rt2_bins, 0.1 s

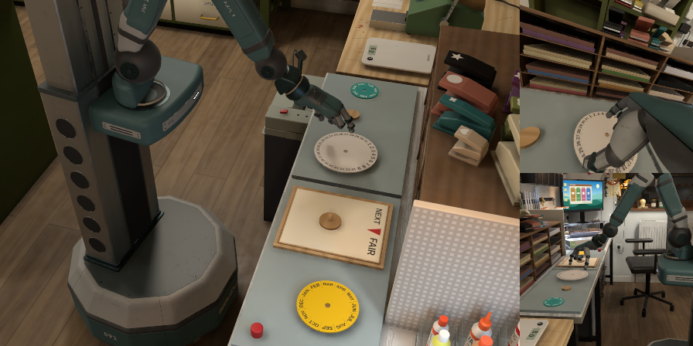R 543 125 86, 20 40 -90, 95 -29 9, 52, tips 15 1 124, 15 93 125, 6 44 74. Camera 853 -1060 1002, -30 68 -67, 92 40 0

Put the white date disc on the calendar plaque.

0 126 126 121 128 128 128 116 128 128 128 128 128 128 128 128 128
